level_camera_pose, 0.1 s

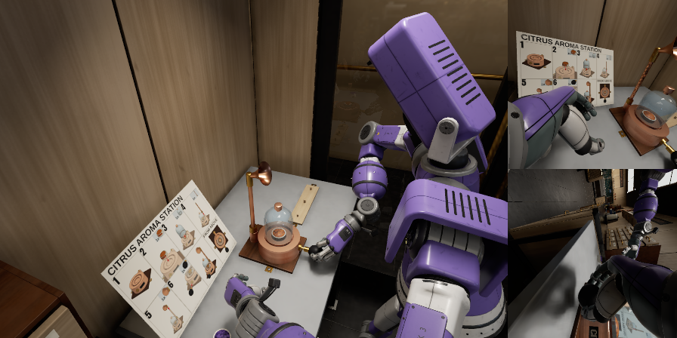R 173 838 730, -69 69 23, -43 -14 -89, 40, tips 15 20 124, 24 74 125, 6 75 125, -10 43 56. L -42 736 529, 36 70 61, 87 0 -50, 44, tips 15 -17 124, 24 -76 125, 6 -76 125, -10 -40 66. Base. Camera 1749, -3 55 83, 100 5 0
R543710432431569523457486411040t500500500i500500500m500500500r500500500 L489684382536570561587500450044t500500500i500500500m500500500r500500500 B500500500

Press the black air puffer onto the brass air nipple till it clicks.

R543710433431569523457486411025t502528492i498486497m499485495 Lm500501500r500500499
